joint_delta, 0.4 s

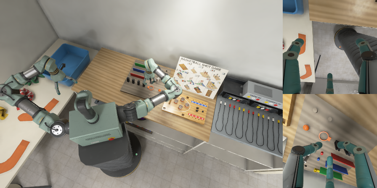R joints 53 75 -44 112 -140 127 113, 395 -443 138, 0 0 -100, 58 82 0, 47, tips 0 -32 146, 27 16 147, -27 16 146. L joints 121 46 -93 115 -105 122 -62, 399 212 329, 0 0 -100, 0 -100 0, 142, tips 0 82 147, 71 -41 147, -71 -41 147. Torso joints 429. Base. Camera -330 -201 1277, 47 -11 -87, -24 -97 0

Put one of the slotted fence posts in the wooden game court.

R498429474464454487510501t500501500i500500500m500500500 L500501501502501500502500 B500500500
